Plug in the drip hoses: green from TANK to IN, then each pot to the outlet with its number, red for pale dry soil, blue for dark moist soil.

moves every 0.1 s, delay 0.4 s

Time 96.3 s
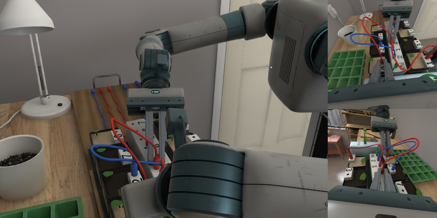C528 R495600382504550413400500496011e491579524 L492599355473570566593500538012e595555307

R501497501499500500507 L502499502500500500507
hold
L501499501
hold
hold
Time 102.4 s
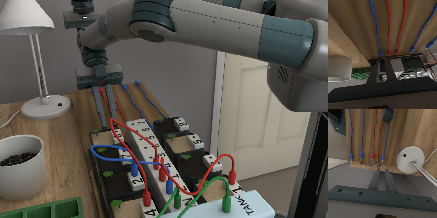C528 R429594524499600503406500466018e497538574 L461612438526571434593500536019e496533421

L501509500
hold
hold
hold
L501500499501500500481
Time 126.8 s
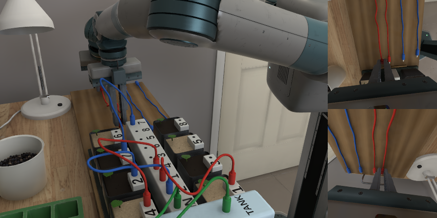C528 R440616515486589544404499471011e492542558 L468609441503600500591498541012e509521372

R517446455480510498500e505476495 L508436489516491499500
R520450448478509498500e503483495 L511445482516492501500
R522458441477507498500 L513458475515493503500
R524464436476505498500 L516471469515495504500
R526470433475503498500 L518481465514496505500
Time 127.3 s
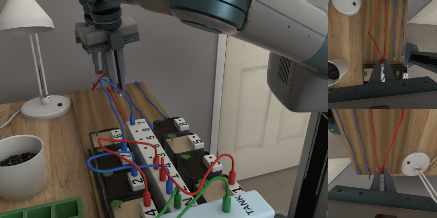C528 R444595503493596526401497485011e494529558 L469582440504598518585487550012e517513362

R527474431475502498500 L519488463513497507500
R527476431474501498500 L519491463512498509500
R527477431474500498500 L519493464510499510500
R527478431474498498500 L519494465509499511500
R526480432475496497500 L518495467507499512500
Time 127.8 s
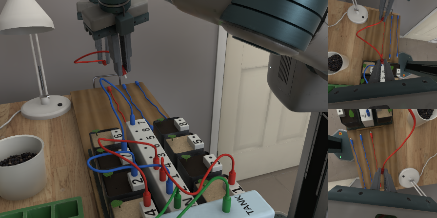C528 R454579478497600494400497494011e495524556 L474568429497592539582480554012e532515343

R526481433475494497500 L516495468506500513500
R525483435475493497500 L516496469505500513500
R523486437475492497500 L515498470505500513500
R521492440475492497500 L515501471505500513500
R516507446475493497500 L513514475505500512500
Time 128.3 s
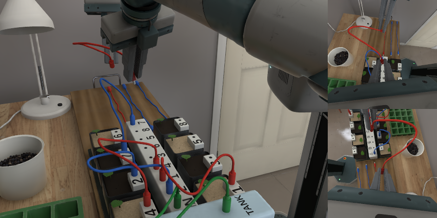C528 R464570449501592461400498493011e493529553 L482565414482584551583486553012e552526324

R510522454476495497500 L511529480504500510500
R502540467478497497500 L507547488504499507500
R495552480481499497500 L504557495503499504500e523524492
R491557491484500497500 L502559499503499502500
R491555496487500497500 L501554501
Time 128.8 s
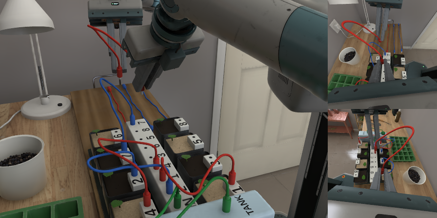C528 R473568424511573433401499483011e490542547 L487567402467576557585498553012e571537313

R493544498490501498500 L502543501501500501500
R496532498493501498500 L502531500501500501500
R498518500 L502518500
R500508501
hold
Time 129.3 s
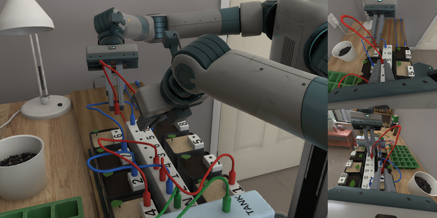C528 R470588416515554417402500482011e490570549 L488589400463571559584500554012e582548309

hold
hold
hold
R501499501
L501498502
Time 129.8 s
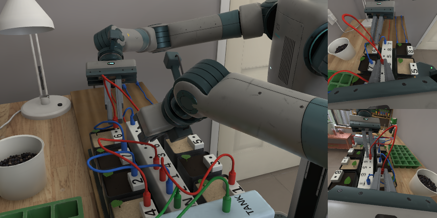C528 R470595415515550415402500482011e492579550 L489596399462571560584500553012e583550309

R501499503 L501498503
L501498504
hold
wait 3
R501501501 L501502500
R501504501 L501505500
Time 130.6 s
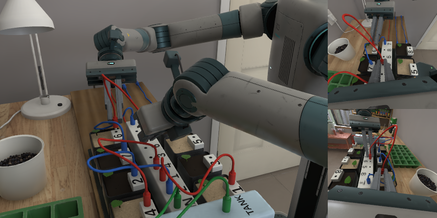C528 R469595416515550415402500482011e492579550 L488596400462571560585500553012e582550309

R501506501 L501507500
R501507501 L501507500
R501507501 L501507501
R501508501 L502507501
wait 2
R501505501501499500500
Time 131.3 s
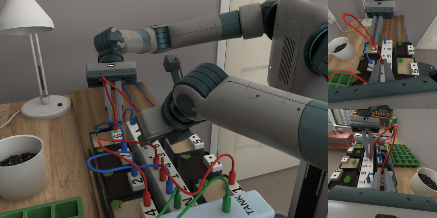C528 R469597416515550415402500482011e492581550 L488598400462571560585500553012e583551309

hold
hold
hold
R501506501 L501505500
R501508501 L501506500
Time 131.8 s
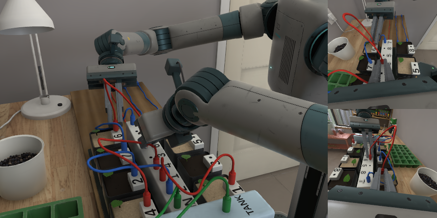C528 R469598416515549414402500482011e492582550 L488599400461570560584501554012e583551309

R501510501 L501508500
R501512501 L501509500
R501513500502500500500 L501510501
R501514500 L501511501
hold
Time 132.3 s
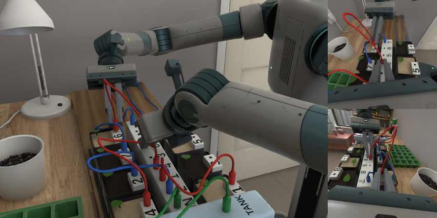C528 R469598416516549414402500482011e492582550 L488599400461570561585500553012e583551309

R501509501
R501507501 L501504500
R501504501 L501501500
R501502501 L501499500
R501500501 L502497500
hold
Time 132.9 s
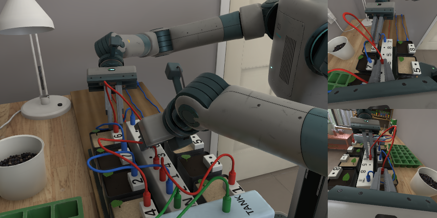C528 R469599416516548414402500482011e493584550 L488601400461569561584500554012e583552309

hold
hold
hold
L502499501
hold
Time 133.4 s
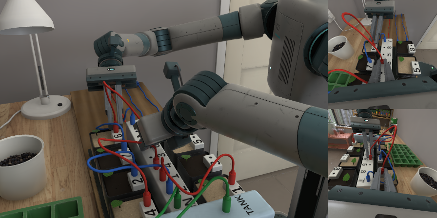C528 R469599416516549415402500482011e492583550 L488600400462570560585500553012e583552309

hold
hold
L501499501
hold
hold
hold
R501500501500500500510 L501499501500500500510
R501500501500500500507 L501499501500500500507
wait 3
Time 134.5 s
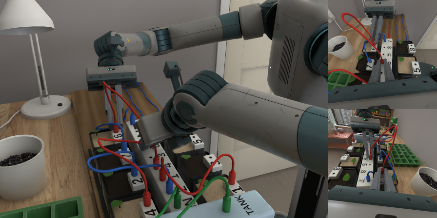C528 R469599416516550415402500482011e492582550 L488600400462570560584500554012e583551309

hold
R500492506 L503493498
R499485512 L505487495
R498475522501500501500 L508478490
R498469532502500501500 L511471488499500500500
R499469545506501501500 L513461489496500499500
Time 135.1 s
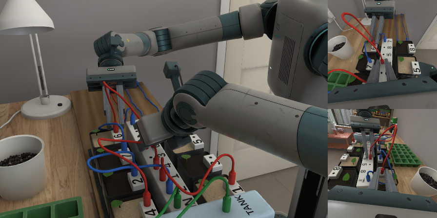C528 R469599416516550415402500482018e492583550 L488600400462570560584500553019e583552309

R499475557510501502500 L514453494493501497500
R500482566514502503500 L512447503488501494500
R501489571516502503500 L511445513484502492500e457461513
R502494573518502503500 L510450522481502491500e445451520
R503496573519501503500 L511458529479502490500e440443527
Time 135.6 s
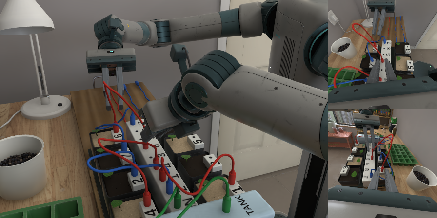C528 R468589427515553417402500483018e492577557 L492590395462572559584500554019e587551308

R503497570519501503500 L511471534478502489500e438442533
R503498567518500503500 L511483537478503489500e437443540
R503499565517500503500 L512493539478503490500e438446547
R502501564517499503500 L512499541478503490500e440448553
R502502563517498503500 L512501541478502490500
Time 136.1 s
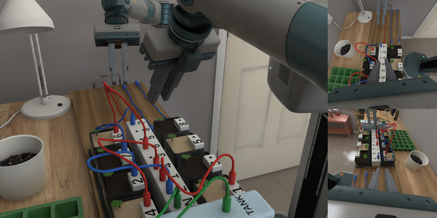C528 R468586456509571430401498485018e496562575 L496571402473587541586502551019e572537313

R502502562516497503500 L511502542478502490500
R502504561516497503500 L511502542479502490500
R502505561516497503500 L511502542479503489500
R503507560516496503500e514486518 L511502541479503489500e454466580
R503507560517495503500 L511502541479503490500
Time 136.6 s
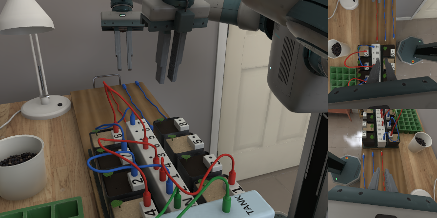C528 R468586482506586449401497484018e502552587 L500568418488599512588504547019e548514331

R503508561517494503500 L511505541478502490500
R502508562517494503500 L510511540479502490500
R502508564518494503500 L508521538479502490500
R502508564518495503500 L505532535479503490500
R502507559517495503500 L502544531480503491500
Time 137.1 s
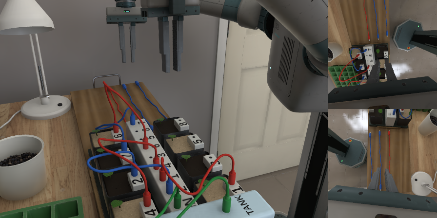C528 R468589507504595469403497478018e508547596 L503569435504598483591504542019e527498362

R502506552515496503500 L500553526481502491500e469532577
R502505540512496502500 L498559521484502492500e478529574
R502503529509497501500 L497561517485502493500e482532569
R502501519506498501500 L496557513487502495500e484537559
R502500512504499501500 L496551511489502496500e485540549
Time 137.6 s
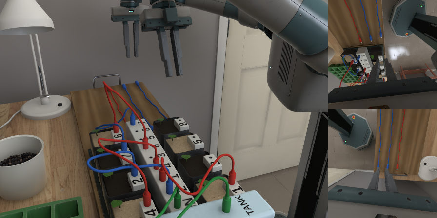C528 R468592533501600492405498470018e515545604 L505581450517587454592502538019e512499397

R501500506 L497540509492501497500
R501499502 L499529506494501497500
R501499500 L500517503
hold
hold
